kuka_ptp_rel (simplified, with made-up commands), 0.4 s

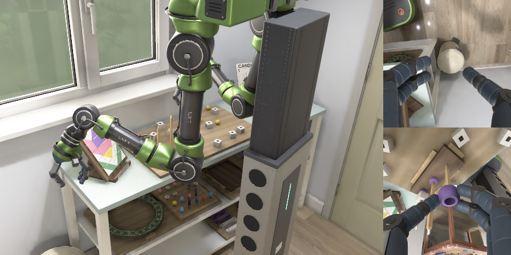R joints 20 7 104 42 -95 145, 490 -257 223, -19 29 -94, -84 -54 1, 19, tips 0 -17 144, 12 21 146, -12 18 146. L joints 31 -5 124 -23 -85 -149, 386 450 250, 0 1 -100, 39 92 1, 43, tips 0 31 145, 12 -30 146, -12 -30 146. Torso joints 736. Base. Camera -581 1053 1075, 54 -68 -49, -78 -63 3

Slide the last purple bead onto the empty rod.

R: PTP_REL {A1 -3.91, A2 -4.11, A3 4.93, A4 -2.40, A5 1.75, A6 2.71}
R: GRIP(5.0)
R: SET_thumb({thumb_x 0.0, thumb_y -7.0, thumb_z 4.0})
R: SET_index({index_x 0.0, index_y 6.0, index_z 2.0})
R: SET_middle({middle_x 0.0, middle_y 5.7, middle_z 1.8})
L: PTP_REL {A1 -0.06, A2 0.02, A3 -0.03, A4 -0.05, A5 -0.02, A6 0.04}
L: GRIP(43.5)
